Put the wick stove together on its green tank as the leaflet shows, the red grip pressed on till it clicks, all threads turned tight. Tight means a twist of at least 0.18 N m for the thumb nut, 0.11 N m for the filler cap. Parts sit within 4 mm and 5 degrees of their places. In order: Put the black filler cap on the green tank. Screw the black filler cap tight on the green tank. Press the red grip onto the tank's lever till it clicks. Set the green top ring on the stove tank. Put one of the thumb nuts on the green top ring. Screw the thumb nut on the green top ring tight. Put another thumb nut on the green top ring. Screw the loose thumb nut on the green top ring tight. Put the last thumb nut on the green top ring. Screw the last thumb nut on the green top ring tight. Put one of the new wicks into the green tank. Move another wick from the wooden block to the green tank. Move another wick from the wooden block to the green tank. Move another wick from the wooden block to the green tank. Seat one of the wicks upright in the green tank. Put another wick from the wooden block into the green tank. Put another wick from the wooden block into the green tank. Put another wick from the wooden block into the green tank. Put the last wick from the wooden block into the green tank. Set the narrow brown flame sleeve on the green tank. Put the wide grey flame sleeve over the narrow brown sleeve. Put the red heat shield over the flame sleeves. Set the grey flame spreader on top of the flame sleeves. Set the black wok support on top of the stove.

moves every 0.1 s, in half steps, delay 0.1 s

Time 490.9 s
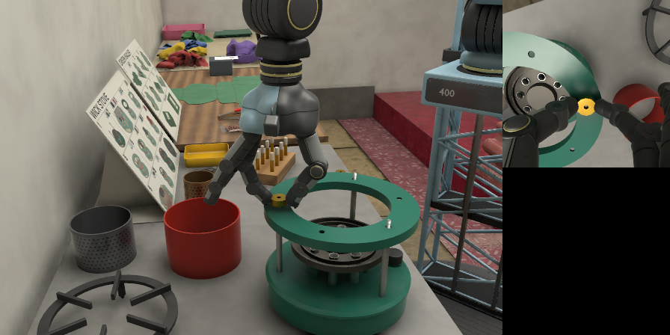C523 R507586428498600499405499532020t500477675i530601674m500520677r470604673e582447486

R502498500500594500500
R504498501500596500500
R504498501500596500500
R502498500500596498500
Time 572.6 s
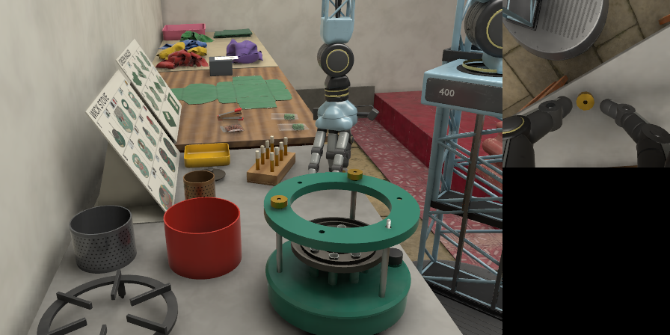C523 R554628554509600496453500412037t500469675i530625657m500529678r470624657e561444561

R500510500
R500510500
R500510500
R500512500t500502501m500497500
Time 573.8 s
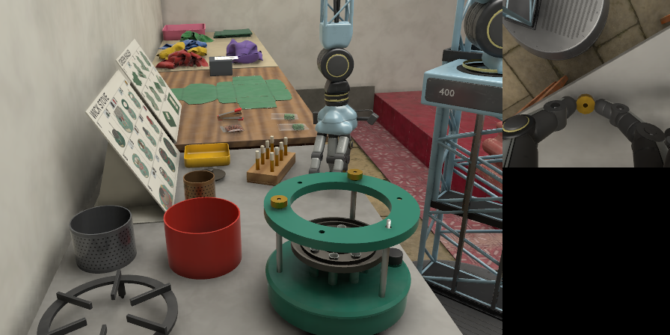C523 R554630554509600496453500412023t500475676i530619662m500521678r470619662e559446560

Rt500527488i500492506m500462480r500492505
Rt500525489i500492505m500465482r500492505
Ri500492505m500466483r500492505
Rt500523490i500492505m500467484r500492505
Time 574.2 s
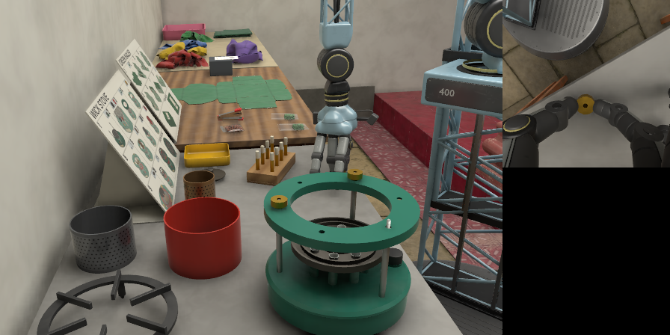C523 R554631554509600496453500412018t500477675i530610669m500518676r470610668e559446561

Ri500492505m500468484r500492505
R500494500t500522491i500493504m500468485r500491504
R500478498i500496502m500469485r500493503
R501458496
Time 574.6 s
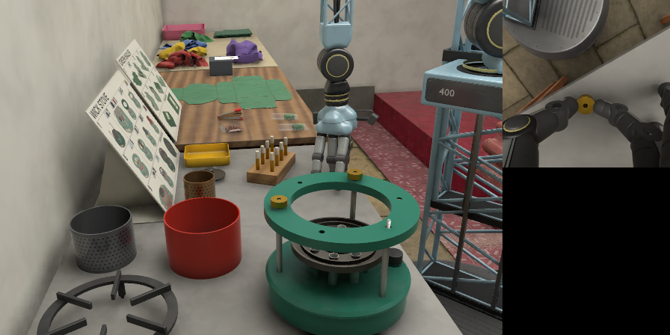C523 R554630554509600496453500412019t500477675i530600674m500519676r470600674e559446561

R502438488500496500500i500498501r500498501
R499428480500490500500
R499426469500484500500
R496428457500478500500t500521491i500499500m500470486
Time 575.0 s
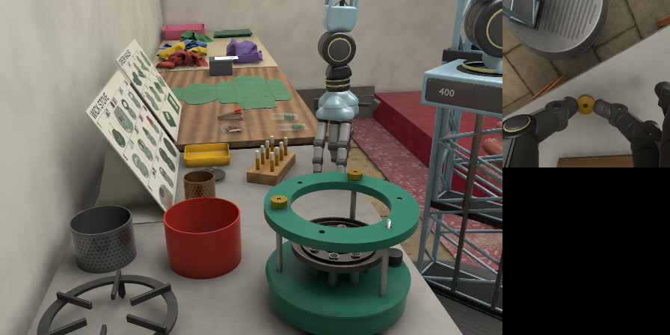C523 R554619552508600496456500410019t500477675i530598675m500519676r470595676e571436559

R497432443500470498500i500499500
R495436426500464498500i500499500
R493442412500456498500i500498501
R493446400500450500500
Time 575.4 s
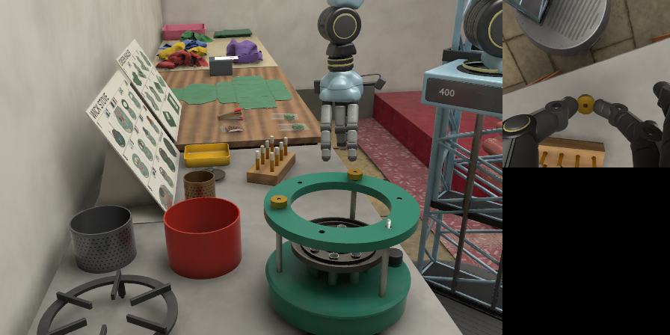C523 R553605540509600498475501403019t500477675i530596676m500519677r470595676e586427552

R495452390498444500500
R494458382498442498500
R493464375500438498500
R490466369500436498500
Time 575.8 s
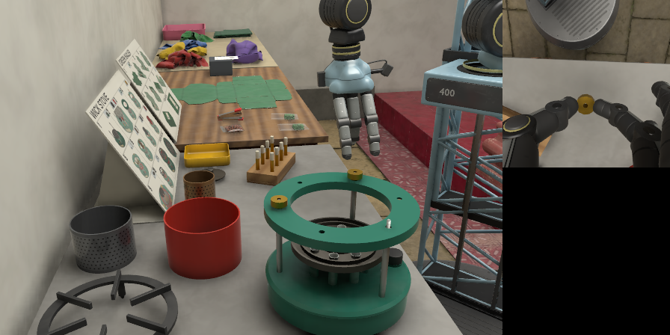C523 R552594519509600502513501401019t500477675i530594677m500519677r470595676e594423544

R492468367498434500500
R492466367498434500500
R492466367498434500500
R492466367500434498500
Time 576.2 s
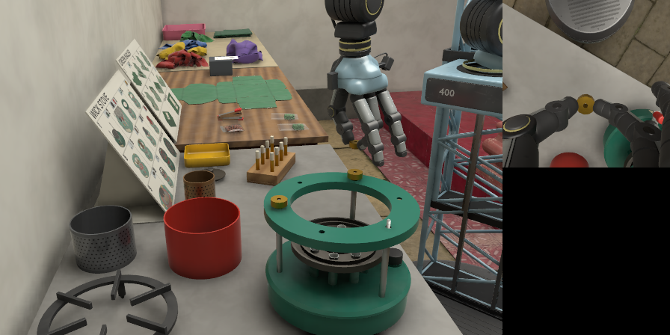C523 R550587492508600506557501418019t500477675i530594677m500519677r470595676e593424536

R494468368500434498500
R494468368498434500500
R494466368498436500500
R492466369498436500500
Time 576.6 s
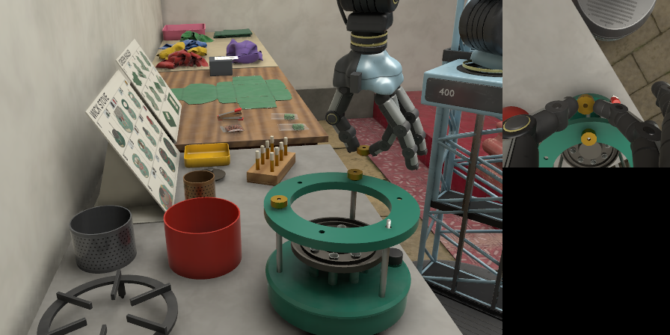C523 R549580464505599510588500453019t500477675i530594677m500519677r470595676e587428527

R492466369500434500500
R494468370500434502500
R495470372498436502500
R496478380498440500500
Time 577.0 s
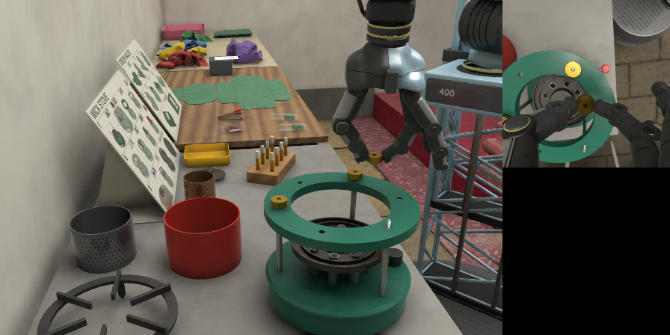C523 R547573437500599511600500499019t500477675i530594677m500519677r470595676e579435517

R496492396500448500500
R495510414500458502500
R497530437498470502500
R498544459498478502500
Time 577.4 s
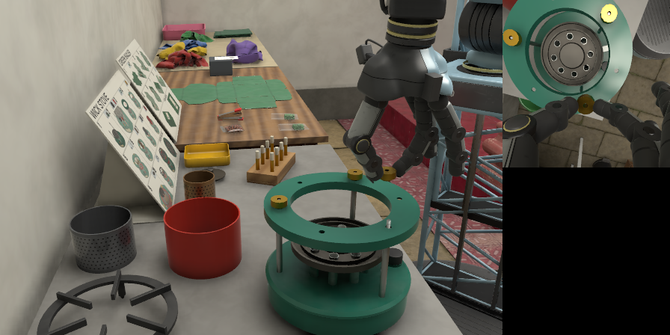C523 R546571415496599511593499536019t500477675i530594677m500519677r470595676e571444506

R497552479
R499544492498496500500
R500524500
R500508502
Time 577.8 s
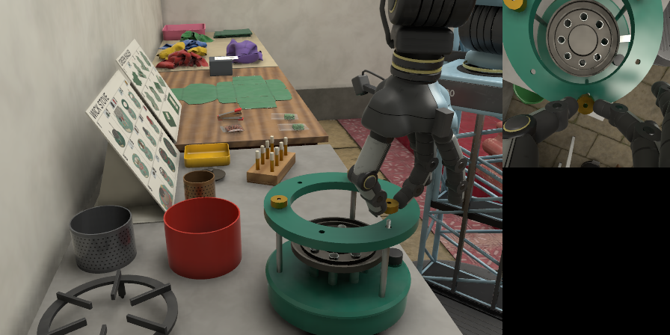C523 R546581409495599510589500546019t500477675i530594677m500519677r470595676e567450500

hold
hold
R500500502
R501504504
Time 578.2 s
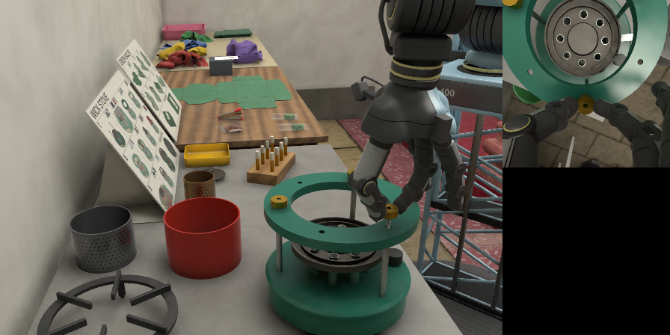C523 R546582409495599509589500546019t500477675i530594677m500519677r470595676e567450500

R503508505498500500500
R502510502
R502510502
R500510500
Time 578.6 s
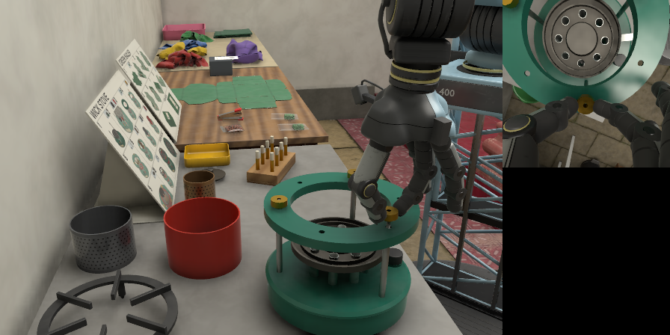C523 R546584410496600508589500546019t500477675i530594677m500519677r470595676e566450500

R500510500
R500510500
R500508500
hold
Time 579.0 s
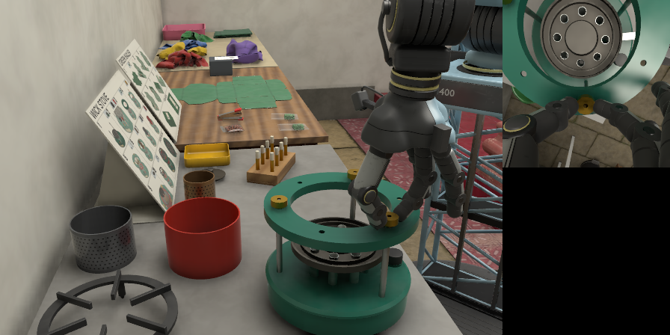C523 R546586410496600508589500546019t500477675i530594677m500519677r470595676e566451499

R500500500
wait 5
R500500502t500512496m500482493
Rt500501500m500498500
Rt500499500m500501500
hold
Rt500500499
Rt500499500m500500499
Rt500496500m500504500
Rt500496500
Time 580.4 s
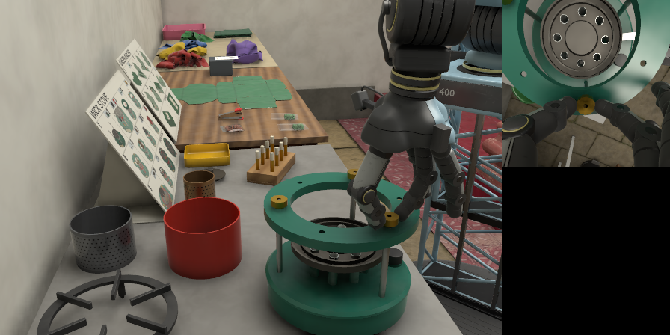C523 R546586410496600508589500546023t500475675i530594677m500521677r470595676e566451499

hold
Ri500514493m500503500r500513493
Ri500519490m500503501r500520489
Rt500499501i500517490r500520488
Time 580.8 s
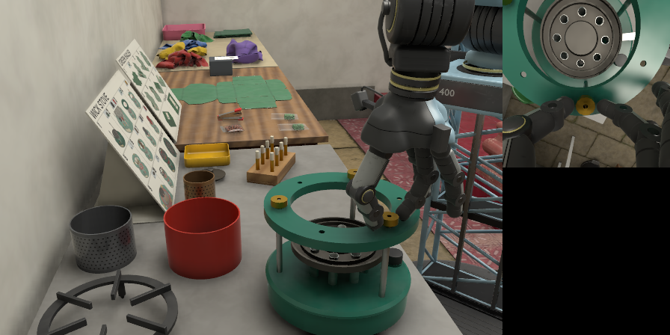C523 R546586410496600508589500546031t500471675i530597676m500525677r470597675e566451499

Ri500512492r500517488
Ri500506495m500501500r500511491
Rt500499500i500507494r500508494
R500498500
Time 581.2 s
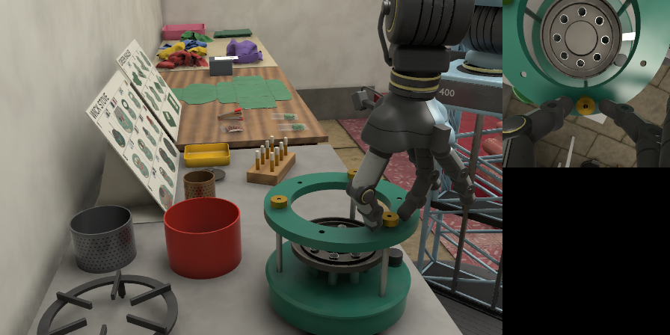C523 R546586410496600508589500546034t500470676i530614666m500527678r470620660e566451499

R498494500498500498500i500506495
R498492500494502497500
R498492502494504497500
R500494500494504497500i500505496
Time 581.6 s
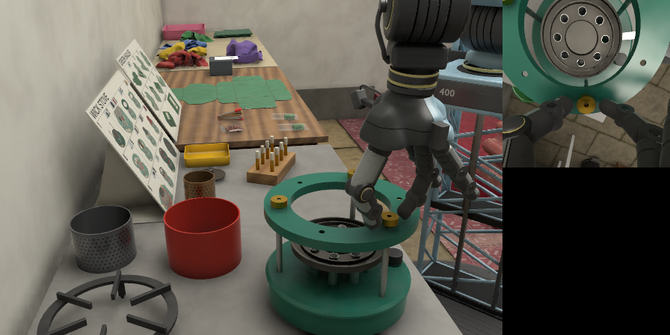C523 R546585410497600507589500545035t500470676i530616665m500528678r470624657e565451501

R498498498495504495500i500505496
R498502500495506495500i500505496r500501499
R498506502494506497500i500505495
R500508502494506497500i500504496
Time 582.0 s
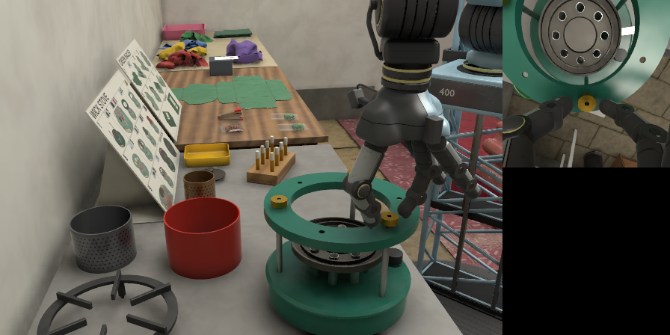C523 R546584410500600503591499542035t500470676i530621661m500528678r470624658e564451503

R500508500i500504496
R498508502498504500500t500503500i500504496m500497500r500501499
R500504500500504500500t500505500m500495500
hold
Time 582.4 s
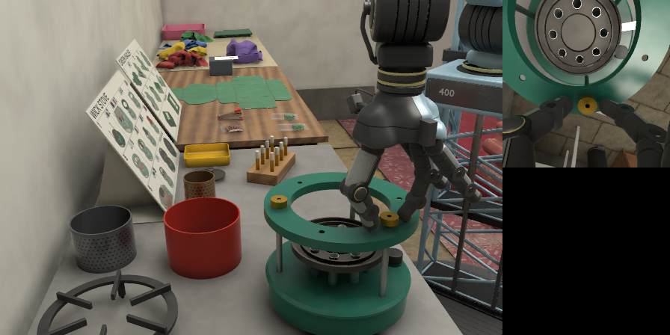C523 R546586410501600501592499539035t500470676i530620661m500527678r470623658e564451504

Rt500505500m500495500
Rt500505500m500495500
Rt500505500m500501500
Rt500501500m500497499
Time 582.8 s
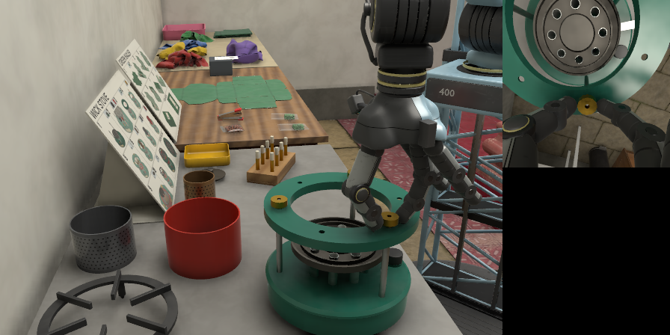C523 R546586410501600501593499538024t500476676i530620661m500523678r470623659e564451504

R500500500500514500500t500504498i500502498m500490496r500499501
R502500502500542500500t500507497i500498501m500483494r500495504
R502500500500570500500t500509496i500495504m500482493r500491507
R500498500500588500500t500510496i500494504m500483494r500491507
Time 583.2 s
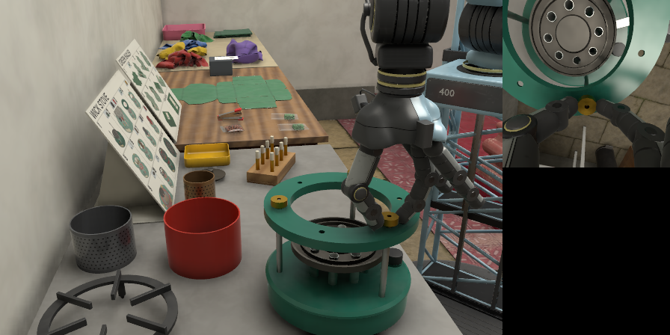C523 R546586410501600501597499526021t500477675i530617663m500521677r470621660e565450503

R500498502500596500500i500496503r500492506
R502498502500598500500i500498501r500492505
R502498502500600500500r500492505
R502496502500600500500i500501499r500493504
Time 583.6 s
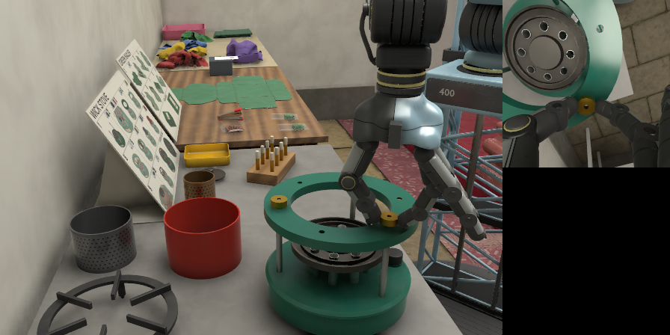C523 R546586410501600500592499461020t500477675i530608671m500521677r470610668e573446498

R502496502500600500500r500492504
R502496502500598500500
R500496502500598500500i500504498r500494503
R502496502500598500500r500494503
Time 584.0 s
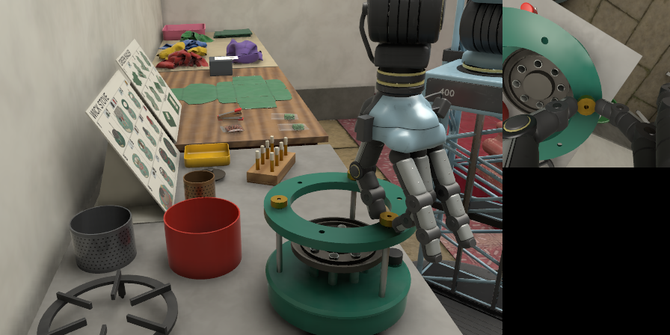C523 R546586410501600499543499410020t500477675i530604673m500521677r470601673e581443494

R502498500500600500500
R502496500500600500500
R502496500500600498500i500499500
R502498500498598498500
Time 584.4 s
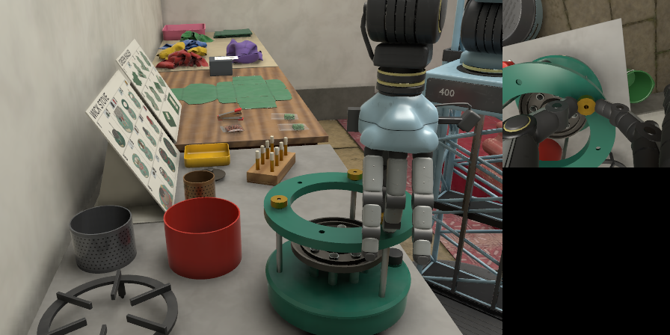C523 R546586410500600499474499404020t500477675i530608671m500521677r470596676e588442489

R502498500498598500500i500497501
R502496500500598500500i500495503r500499500
R502498500500600500500i500494503
R502498500500600500500i500494503
